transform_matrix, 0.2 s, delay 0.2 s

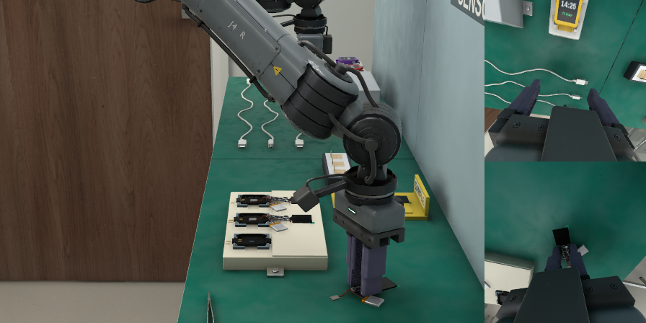R 496 -540 15, 0 0 -100, 46 -89 0, 21. L 451 104 109, 0 0 -100, 0 -100 0, 94. Base. Camera 366 -1435 521, -3 94 -35, 100 3 -1
right matrix: 0.887 0.462 -0.003 0.496 0.462 -0.887 -0.004 -0.540 -0.004 0.002 -1.000 0.015; gripper: 0.021
left matrix: 1.000 0.000 0.000 0.451 0.000 -1.000 0.000 0.104 0.000 0.000 -1.000 0.109; gripper: 0.094
base: 0.000 0.000 0.000

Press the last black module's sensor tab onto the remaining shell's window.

right matrix: 0.887 0.462 -0.003 0.496 0.462 -0.887 -0.004 -0.540 -0.005 0.002 -1.000 0.015; gripper: 0.007
